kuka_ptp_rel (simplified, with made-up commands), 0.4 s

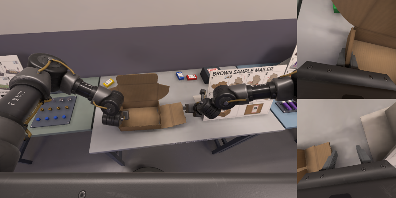R joints 80 41 -123 114 -33 -48 -38, 512 -248 47, 53 8 -85, 7 -100 -6, 59. L joints 80 16 -125 113 -65 -55 13, 477 161 31, 53 3 -85, 7 -100 0, 9. Torso joints 852. Base. Head 0 54. Camera 121 -1 688, 58 0 -81, 0 -100 0

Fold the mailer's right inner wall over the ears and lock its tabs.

R: PTP_REL {A1 -0.49, A2 3.57, A3 3.64, A4 2.93, A5 7.22, A6 5.98, A7 -1.70}
R: GRIP(60.0)
L: PTP_REL {A1 0.02, A2 0.20, A3 -0.02, A4 0.02, A5 0.36, A6 -0.02, A7 -0.40}
L: GRIP(7.6)
